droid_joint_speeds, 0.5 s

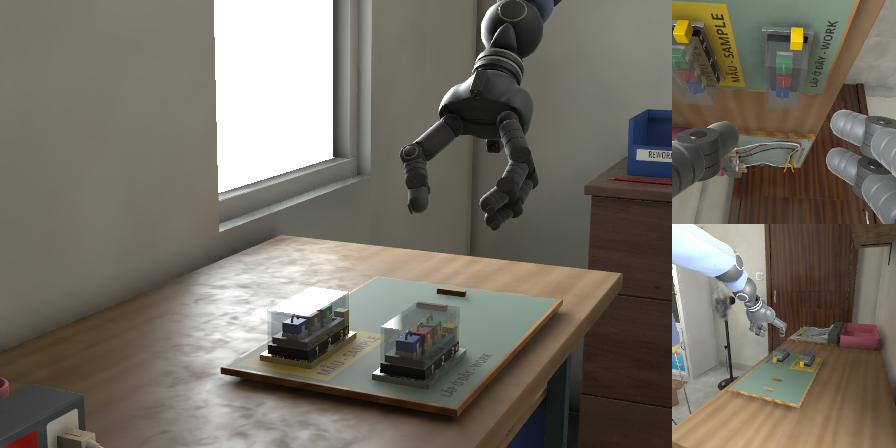R joints 113 33 -111 120 -28 5 11, 672 141 181, 11 70 -70, -99 15 0, 65, tips 0 -44 176, 15 43 178, -15 44 178. Torso joints 545. Camera 449 1283 406, 30 -93 -21, -95 -31 0

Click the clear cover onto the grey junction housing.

[0.01, 0.01, 0.01, 0.01, -0.01, 0.01, 0.00, 0.57, 0.000, 0.000, 0.000, 0.000, 0.000, 0.000, 0.000, 0.000, 0.000, 0.000]
